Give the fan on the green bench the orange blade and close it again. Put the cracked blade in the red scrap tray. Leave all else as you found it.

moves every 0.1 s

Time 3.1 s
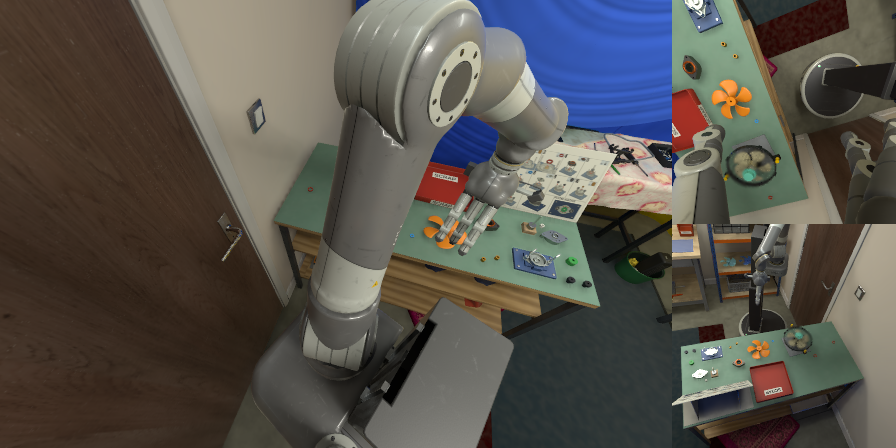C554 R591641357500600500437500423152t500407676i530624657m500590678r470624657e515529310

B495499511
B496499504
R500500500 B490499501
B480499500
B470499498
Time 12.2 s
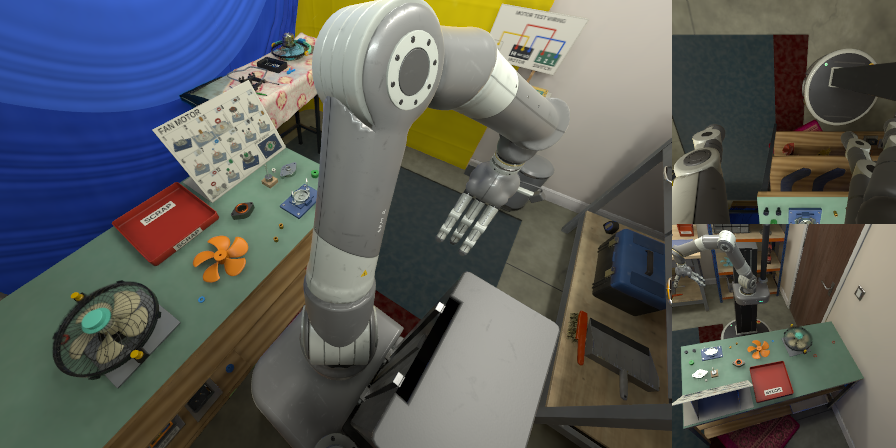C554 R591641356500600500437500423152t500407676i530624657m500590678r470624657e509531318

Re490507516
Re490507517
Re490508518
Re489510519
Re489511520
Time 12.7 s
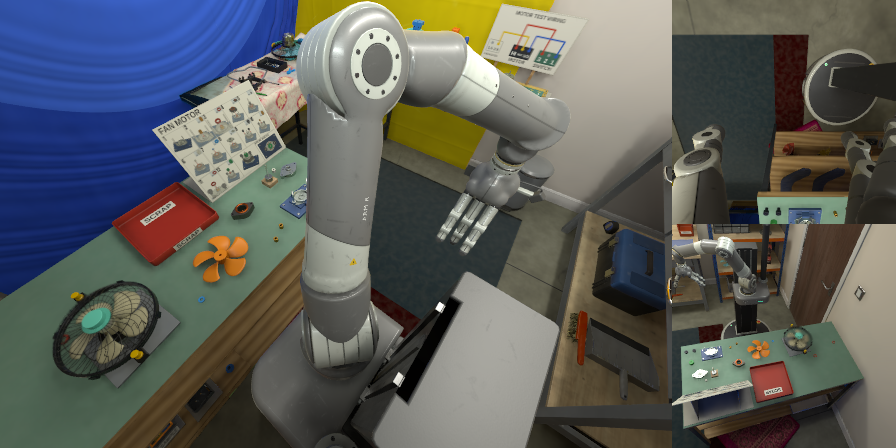C554 R591641356500600500437500423152t500407676i530624657m500590678r470624657e504535327

Re490512520
Re490513520
Re490514521
Re491515521
R498498503t500508500m500492500e491513516
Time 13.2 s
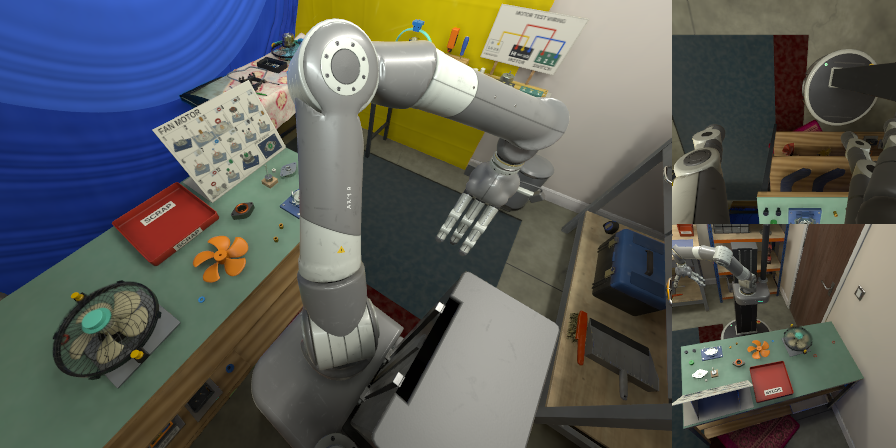C554 R591641356500600500437500423152t500407676i530624657m500590678r470624657e498543339

R494493509t500512500m500488500
R483489511t500511500m500489500
R468488508t500509499m500490499
R457490502500499501500t500507499m500489499e468487476
R455494495t500507500m500489500e468486471
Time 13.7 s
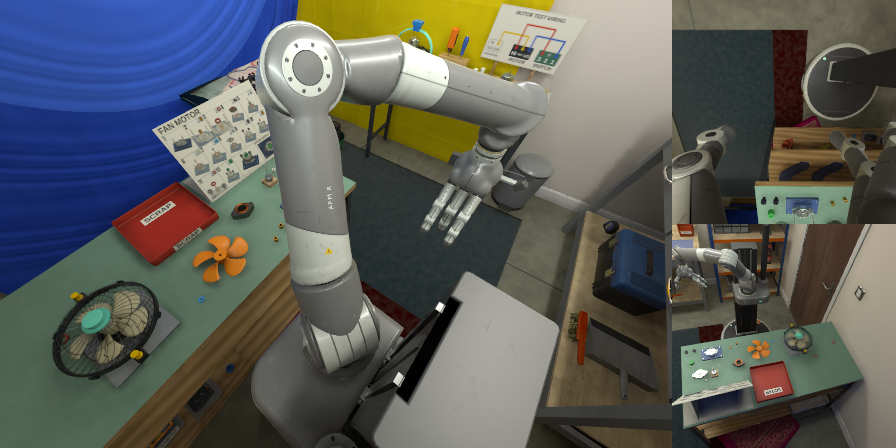C554 R578635360500600500437500422126t500423676i530624657m500572678r470624657e486541334

R456497490501499502500t500507500m500488500e461498482
R453498488t500507500m500488500e451512494
R450498488t500508500m500488500e449513489
R449498487500499501500t500508499m500488500
R450498485500499502500t500509499m500488500
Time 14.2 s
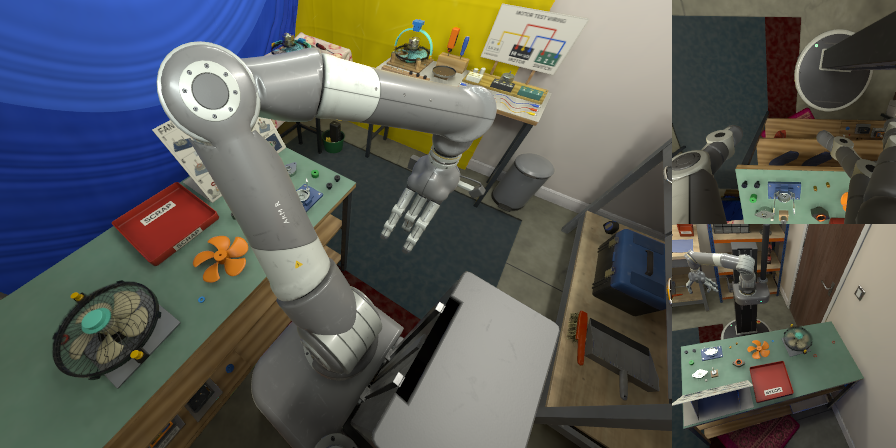C554 R552634354499600502438501421098t500433676i530624657m500554678r470624657e460544324

R449498486t500509500m500488500
R449498487499499502500t500509500m500488500
R450498487t500510500m500488500
R450498487500499502500t500510500m500488500e462519463
R449498487t500510500m500488500e464520459
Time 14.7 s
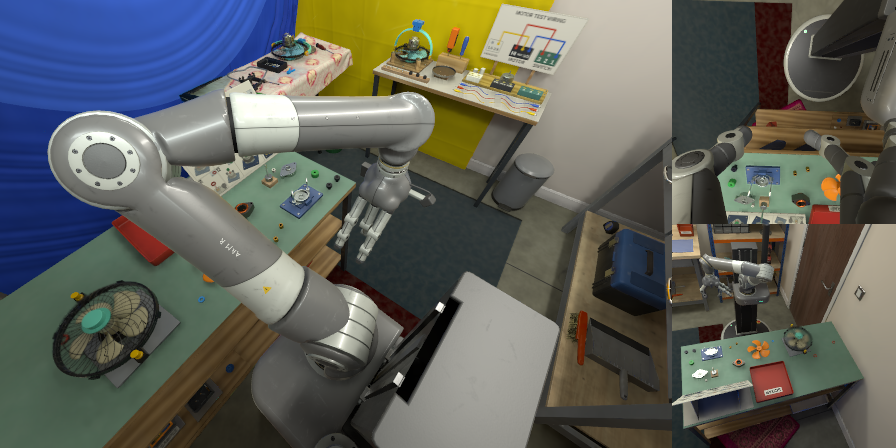C554 R524632347498600503439501420067t500446676i530624657m500536678r470624657e435555307

R450498486499499502500t500512500m500489500e467522458
R450498487499499502500t500512500m500495500e471524456
R450498487500499502500t500512500m500496500e475526452
R449498486500499502500t500512500e479526450
R449498487t500512500e484526450
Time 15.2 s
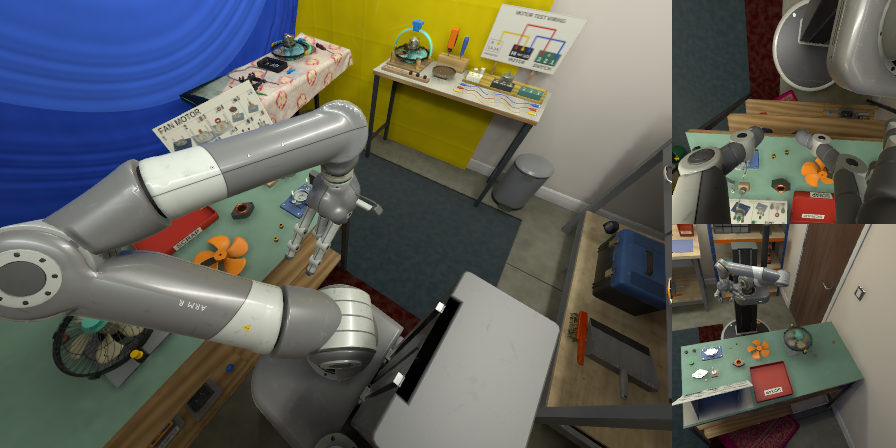C554 R496631340496600504441501419040t500462676i530624657m500526678r470624657e418570280

R450498487499499502500t500505500m500498500
R450498487500499502500t500509497i500497503m500483494r500497503e495524448
R450498487500499502500t500505500i500501500m500499500r500501500e501520448
R449498487t500508498i500498502m500491497r500498502e504520453
R450498488500499502500t500502501i500500499m500508503r500500499
